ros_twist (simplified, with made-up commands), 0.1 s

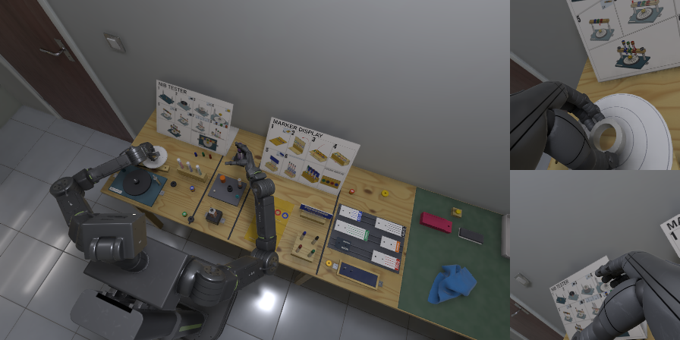R 565 -70 339, 2 99 -12, 100 -2 -2, 81, tips 13 -10 103, 18 89 104, 3 90 105, -11 90 102, -24 88 86. L 524 360 115, 6 -6 -100, -79 -62 -1, 34, tips 13 -10 105, 20 -57 106, 5 -55 105, -8 -35 47, -18 -35 43. Base. Camera 53 -374 1382, 41 16 -90, 37 -93 0

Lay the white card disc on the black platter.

right_twist: {linear: {x: 0.000, y: 0.000, z: 0.000}, angular: {x: 0.00, y: 0.00, z: 0.00}}
right_gripper: {position: 0.081}
right_thumb: {thumb_x: 0.000, thumb_y: 0.000, thumb_z: 0.000}
right_index: {index_x: 0.000, index_y: 0.000, index_z: 0.000}
right_middle: {middle_x: 0.000, middle_y: 0.000, middle_z: 0.000}
right_ring: {ring_x: 0.000, ring_y: 0.000, ring_z: 0.000}
right_little: {little_x: 0.000, little_y: 0.000, little_z: 0.000}
left_twist: {linear: {x: -0.214, y: 0.084, z: -0.014}, angular: {x: 0.00, y: 0.00, z: 0.00}}
left_gripper: {position: 0.019}
left_thumb: {thumb_x: 0.000, thumb_y: 0.000, thumb_z: 0.000}
left_index: {index_x: 0.000, index_y: 0.000, index_z: 0.000}
left_middle: {middle_x: 0.000, middle_y: 0.000, middle_z: 0.000}
left_ring: {ring_x: 0.000, ring_y: 0.000, ring_z: 0.000}
left_little: {little_x: 0.000, little_y: 0.000, little_z: 0.000}
cmd_vel: {linear: {x: 0.000, y: 0.000}, angular: {z: 0.00}}
